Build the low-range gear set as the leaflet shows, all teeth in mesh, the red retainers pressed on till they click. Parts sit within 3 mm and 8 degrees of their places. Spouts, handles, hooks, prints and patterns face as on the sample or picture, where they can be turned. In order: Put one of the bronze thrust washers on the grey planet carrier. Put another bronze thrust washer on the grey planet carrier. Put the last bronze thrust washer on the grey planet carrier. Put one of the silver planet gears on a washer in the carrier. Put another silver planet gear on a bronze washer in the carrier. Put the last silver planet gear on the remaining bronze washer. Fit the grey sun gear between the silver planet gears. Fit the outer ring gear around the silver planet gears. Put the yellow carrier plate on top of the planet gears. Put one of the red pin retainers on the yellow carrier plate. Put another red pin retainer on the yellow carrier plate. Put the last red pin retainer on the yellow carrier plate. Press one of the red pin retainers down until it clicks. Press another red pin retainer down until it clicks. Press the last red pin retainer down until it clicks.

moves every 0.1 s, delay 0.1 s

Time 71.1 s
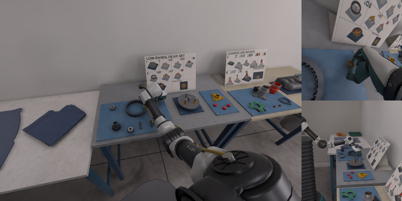C544 R513653410500600500543500590012t517527606i518564608m506544567r490541560l478540554e524613310 E467543

R508490500t500502499i500498499m500500501
R519482502500501501500i500498500
R535477504501503502500t500504501i500496501m500500507r500499506l501499505
R547478505501504503500t500504501
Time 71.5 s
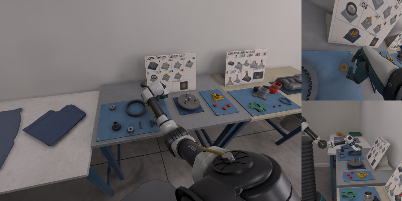C544 R517649411499600500544500590008t517530605i518561607m506544568r490541560l478540555e527613311 E467543

R555480506502504503500t501504501i501496501
R558480507502504504500t501503500i501495500
R546485505t500503500i500495500
R524491502t500503500i500495500
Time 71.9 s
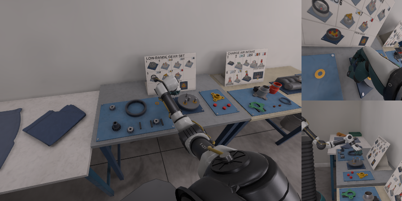C544 R537643414495600503549500587000t518534607i519555608m506544574r490540566l479539559e542611313 E467543

Rt500503500
R498498499t500503500
Rt500503500
Rt500504500i500499499
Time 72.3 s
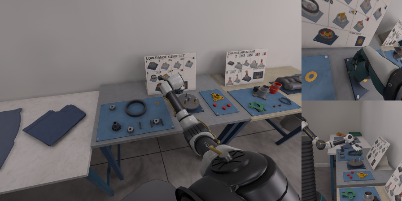C544 R540641414494600503549500587000t518538607i519552609m506544574r490540566l479539559e547610313 E467543

Rt500497499i499506499
R495501498t499485499i498518499
R488504496500501499500t499482501i498520500
R471507494499502498500t499486501i498514500
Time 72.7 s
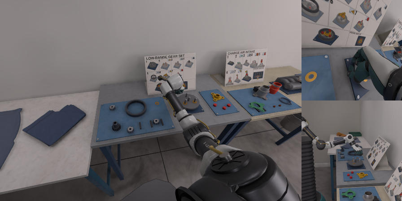C544 R538643414495600503549500587014t517527607i517568608m506544574r490540566l479539559e545610313 E467543

R456507491499503497500
R446509490499503497500t500497499
R447512490499503497500t500499499
R455514492499503498500
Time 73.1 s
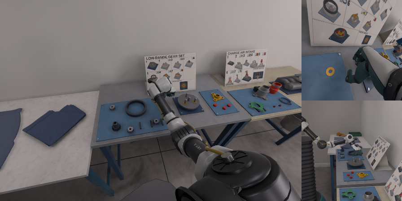C544 R524646411498600501552500585024t517520607i516573608m506544574r490540566l479539559e534612312 E467543

R466516493499503498500
R479514495
R489513496
R496507498
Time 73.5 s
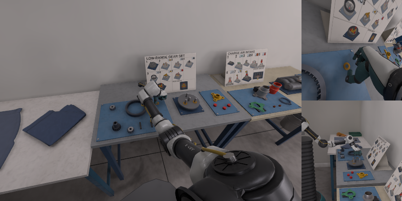C544 R512652409500600500555500584024t517520606i516574608m506544574r490540566l479539559e522612311 E467543

R499503498
hold
hold
R499503499
R499507499
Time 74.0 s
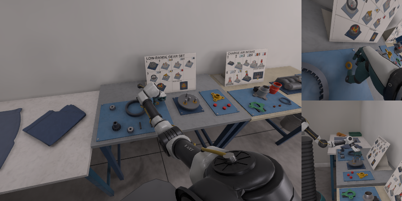C544 R512654409500600500555500584024t517520606i516574608m506544574r490540566l479539559e521612311 E467543

R499508498
R500506498
R500506498
R500505499
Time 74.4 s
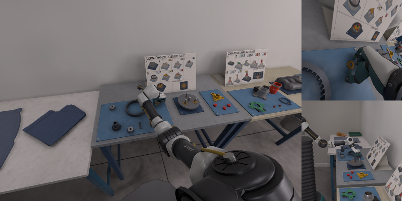C544 R511657409500600500555500584024t517520606i516574608m506544574r490540566l479539559e521613310 E467543

R499503499
hold
Ri500501501
hold
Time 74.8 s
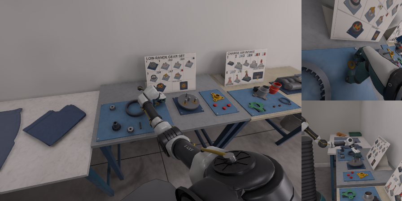C543 R511658410500600501555499584023t516520606i517573607m506544574r490540566l479539559e520612311 E467543

hold
Rt501504500i501496501
hold
Rt501505501i501496501
R500502498499500500500i500496501
Ri500496501
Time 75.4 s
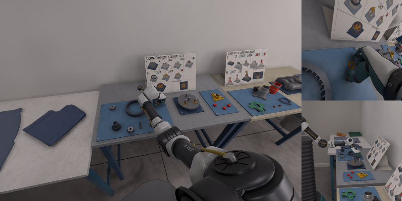C543 R511658410500600501555499584018t517523606i518569607m506544574r490540566l479539559e520612311 E467543

R500502498t501502500i500495500
Rt500503500i500495501
Rt500504500i500496501
Rt500499500i500500501
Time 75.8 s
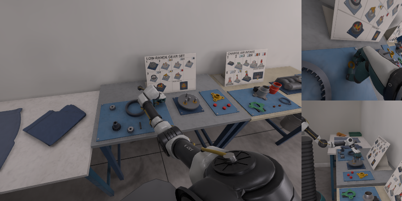C543 R511658410500600500555500584013t517526607i518564608m506544574r490540566l479539559e520612311 E467543

Rt500502499i500498499m500500499r500500499l500500499
Rt500503498i500497498m500500497r500500497l500500497
Rt501504499i501496499
R500500497m500500497r500500497l501500497
R500497498t500503499m500500497r500500497
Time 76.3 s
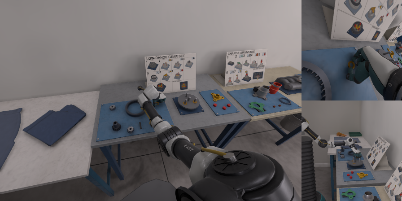C543 R511658410500600500555500584012t517527607i518564607m506544572r490540563l479540557e520612311 E467543

R500494498m500500497r500500497l500500498
R500491498
R500487498m500500497r500501498l500501498
R500485498
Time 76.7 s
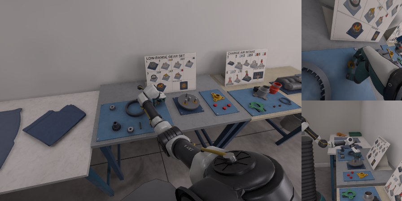C544 R511656409500600500555500584012t518527607i518564608m506544568r490540560l479540554e520612310 E467543

R500487499m500500497r499501498l500501498
R500492499
hold
Rr500501499
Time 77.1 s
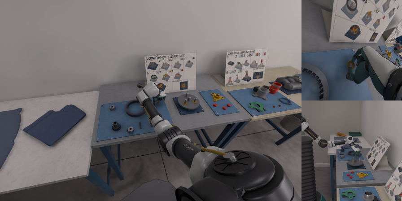C544 R511653409500600500555500584012t518527607i518565608m506544565r490541558l478541552e521612311 E467543

hold
R501496499
R508489500
R519482502
R534478505
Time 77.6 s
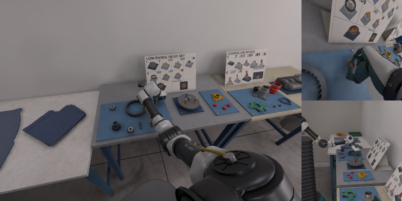C544 R514650410500600500555500584012t518527607i518565608m506544565r490542557l478541552e523612311 E467543

R547478507
R555479508
R558481508
R559481508
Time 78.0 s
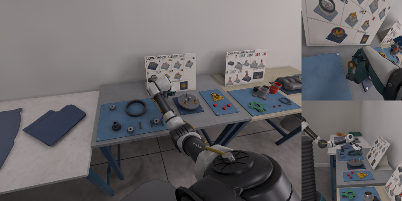C544 R533643413500600500555500584012t518527607i518565608m506544565r490542557l478541552e537610314 E467543

R559481509
R556483508
R552485507
R546489506
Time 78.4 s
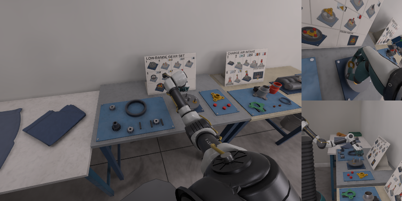C544 R554638417500600500555500584012t518527607i518565608m506544565r490542557l478541552e552605317 E467543

R539493505
R525499503
R513501501
R504503499
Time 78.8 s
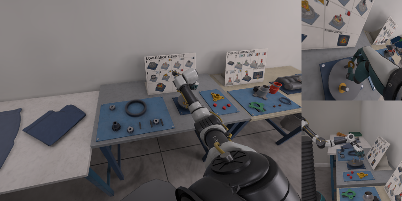C544 R565637419500600500555500584012t518527607i518565608m506544565r490542557l478541552e557602318 E467543

R501501498
R500501498
hold
R499500499
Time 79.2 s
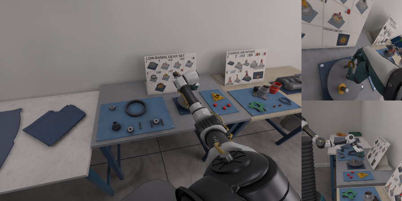C544 R566638419500600500555500584012t518527607i518565608m506544565r490542557l478541552e558602317 E467543

hold
hold
R500498498
hold
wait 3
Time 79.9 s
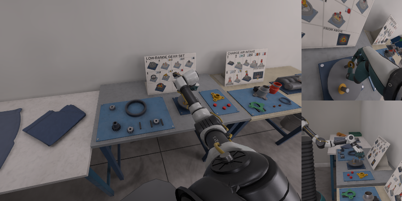C544 R566639419500600500555500584012t518527607i518565608m506544565r490542557l478541552e558602317 E467543

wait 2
R500499498
R500501498
R500502499
R499502499
R499501499
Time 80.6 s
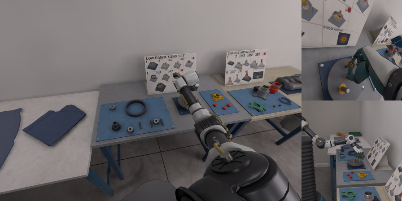C544 R566640419500600500555500584012t518527607i518565608m506544565r490542557l478541552e558602317 E467543

R499503498
R500508498
R500513498
R500513498
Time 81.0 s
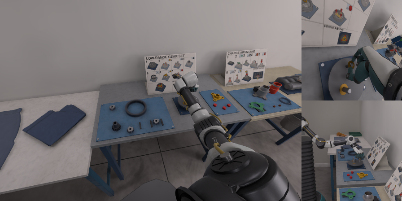C544 R566642419500600500555500584012t518527607i518565608m506544565r490542557l478541552e557603317 E467543

R500512498
R500511498
R500509499
R499505498
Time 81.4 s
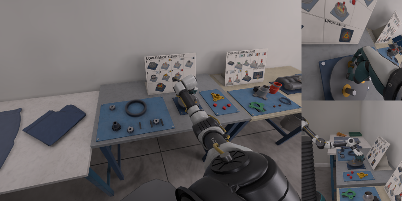C543 R566647419500600500555500584012t518527607i518564608m506544563r490542557l478541552e556604317 E467543

hold
hold
Rt498501498i500495497
R499498499i500496498m500500501r500500501l500500501
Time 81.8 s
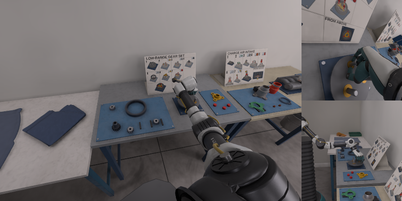C544 R566649418500600500555500584012t518527607i518565608m506544564r490542557l478541552e556604316 E467543

Rt500501500i501498499
R499497499t501500500i501500500m500500499r500500499l500500499
Rt500498500i500502500m500500499r500500499l500500499
Rt500495501i499505500
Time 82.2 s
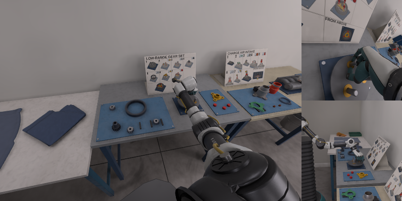C543 R566649419500600500555500584012t518527607i518565608m506544564r490542557l478541552e556604316 E467543

R499497499t499492500i499510500m500500502r500500502l500500502
Rt499495500i499507500m500500503r500499504l501499504
R499492499t499498499m500500509r500499503l501499503
R499486499r500498504l501498503
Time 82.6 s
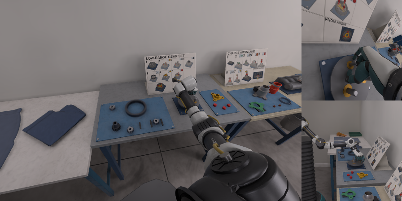C543 R566648419500600500555500584024t516520607i517574608m506543568r490541561l478540555e556604316 E467543

R499477500m500500507r500498503l501498503
R500469500m500501507r500499503
R500465499m500501504r500500502l500500502
R500467498m500500499
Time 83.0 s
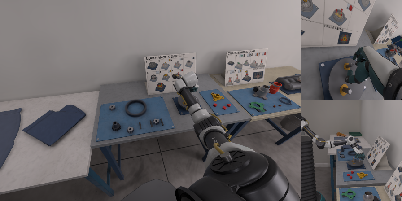C544 R566640419500600500555500584024t516520607i517574608m506544577r490539564l479538558e557603317 E467543

R500474498r500501501
R500485498r500501501l500501501
hold
Rr500500501
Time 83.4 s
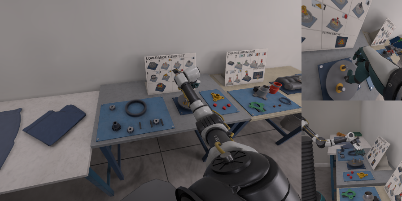C544 R566633419500600500555500584024t516520607i517574608m506543575r490540565l478539559e559600318 E467543

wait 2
Rt501498504i499504505
Rt502491513i498513514
Rt500480516i498524515
Rt499473511i500525508
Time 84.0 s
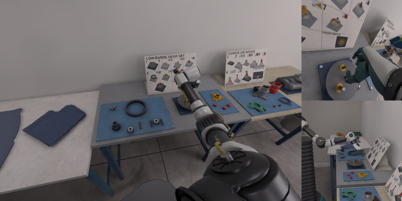C544 R566633419500600500555500584042t518509620i514590623m506543575r490540566l478539560e559600318 E467543

Rt500480504
Rt499489499i501506499
Rt498496499
hold
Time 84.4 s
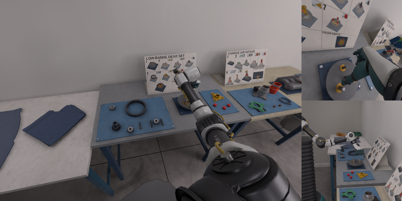C544 R566633419500600500555500584071t516488623i515606624m506543575r490540566l478539560e559600318 E467543

Rt499510501i500495502
R498498497i500488502
R495498494501499501500t500514500i500489501
R485495484502496503500t500512500i500488500
R474491473503493505500t500513500i500489500
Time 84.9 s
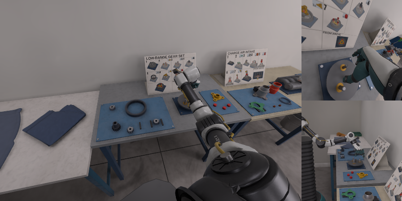C544 R565633418499600500554500584051t515502624i515593626m506543575r490540566l478539560e561602316 E467543

R464493464504491507500t500507500i500489500
R459499459504490508500t500505500i500496500
R457505458503490508500t499500500
R457507459503490508500t500508500i500493500m500500499r500500499l500500499
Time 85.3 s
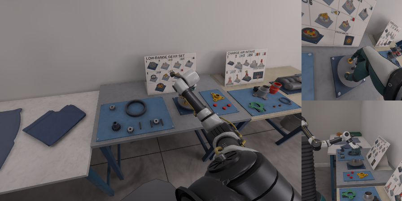C543 R551632405491599505544499590036t515512624i515583626m506543575r490540566l478539560e574605305 E467543

R457508460503490509500t500501500i500498500r499500500l501500500
R458508460503489509500t501510499i501490499m500500499r500500499l501500499
R458508460502489509500t500497500i499502500m500500501r500500501l500500501
R457508460502489509500i499503500m500500501
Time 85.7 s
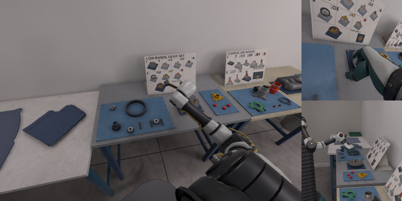C543 R536635391480598507532499595026t515518624i516575625m506543574r490540566l479539559e581607295 E467543

R457508460502490510500
R458508461502490509500i500502500
R461509464501491508500
R464511467501491508500
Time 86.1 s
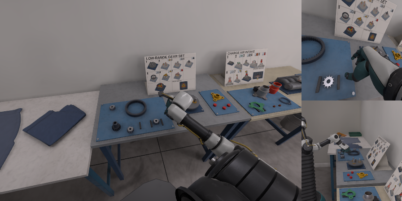C543 R522638378469595507521500598034t515513624i515580625m506543575r490540567l478539560e580612288 E467543

R470513474501493507500
R477514479501494505500
R486514488
R493513493500498501500
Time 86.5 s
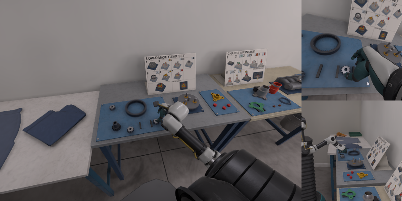C543 R509644366460592505511500599034t515513624i515581626m506543575r490540567l478539560e571622276 E467543

R497508498
hold
hold
hold
